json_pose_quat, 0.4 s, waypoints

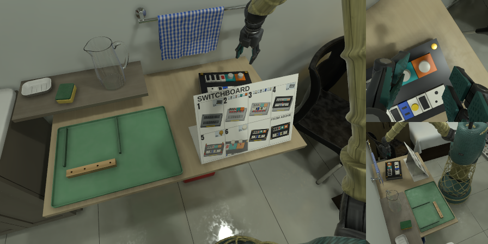R 562 -771 186, -1 -19 -98, -100 6 0, 59. Base. Camera 367 64 800, 31 -47 -82, -83 -55 0
{"arm": {"position": [0.562, -0.771, 0.186], "rotation": [0.070, 0.684, -0.723, 0.068], "gripper": 0.059}, "base": [0.000, 0.000, 0.000]}

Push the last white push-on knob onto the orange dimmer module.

{"arm": {"position": [0.566, -0.727, 0.229], "rotation": [0.025, 0.687, -0.726, 0.022], "gripper": 0.112}, "base": [0.000, 0.000, -0.001]}
